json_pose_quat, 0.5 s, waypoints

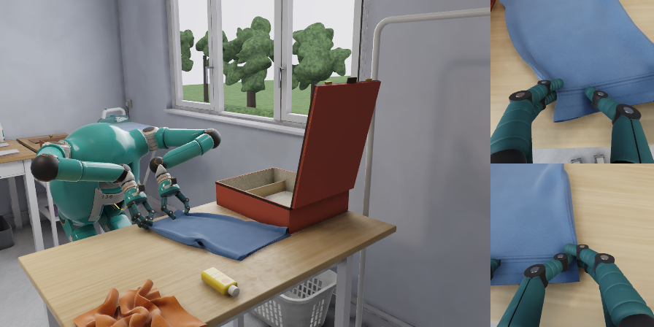R 538 -98 31, 71 -2 -71, 4 -100 6, 0, tips 0 -3 145, 12 -4 144, -12 9 148. L 530 55 22, 67 -8 -74, -19 -98 -6, 37, tips 0 29 146, 12 -21 147, -12 -31 147. Base. Camera 1789 -892 624, -66 71 -25, 73 68 -1
{"right": {"position": [0.538, -0.098, 0.031], "rotation": [0.021, 0.924, 0.030, 0.382], "gripper": 0.000, "thumb": [0.000, -0.003, 0.145], "index": [0.012, -0.004, 0.144], "middle": [-0.012, 0.009, 0.148]}, "left": {"position": [0.530, 0.055, 0.022], "rotation": [0.007, 0.927, -0.097, 0.361], "gripper": 0.037, "thumb": [0.000, 0.029, 0.146], "index": [0.012, -0.021, 0.147], "middle": [-0.012, -0.031, 0.147]}, "base": [0.000, 0.000, 0.000]}

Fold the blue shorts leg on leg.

{"right": {"rotation": [0.021, 0.923, 0.030, 0.382], "thumb": [0.000, 0.023, 0.127], "index": [0.012, -0.020, 0.134], "middle": [-0.012, -0.017, 0.134]}, "left": {"position": [0.529, 0.051, 0.020], "rotation": [0.006, 0.928, -0.096, 0.359], "gripper": 0.012, "thumb": [0.000, 0.023, 0.145], "index": [0.012, -0.012, 0.147], "middle": [-0.012, -0.023, 0.146]}}
